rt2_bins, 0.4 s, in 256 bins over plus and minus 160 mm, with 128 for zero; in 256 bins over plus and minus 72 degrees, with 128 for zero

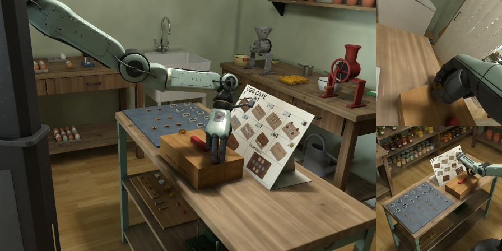R 156 -631 105, -1 0 -100, -97 23 1, 18, tips 20 37 148, 31 74 149, 8 75 150, -13 52 68. Base. Camera -1001 -586 674, 93 6 -37, 8 -100 4

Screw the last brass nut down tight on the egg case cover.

0 128 128 128 128 127 125 209 127 119 129 129 132 129 128 133 129 128 128 128 128 128 128
